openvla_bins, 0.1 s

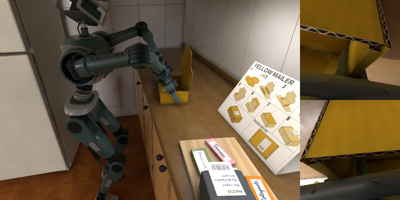R 156 0 1077, 50 80 33, -1 -37 93, 22. L 157 -119 1274, 53 74 42, -2 -49 87, 9. Base. Camera 552, -2 -87 -49

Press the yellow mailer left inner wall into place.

128 124 126 128 128 128 49 128 128 128 128 128 128 0 128 128 128
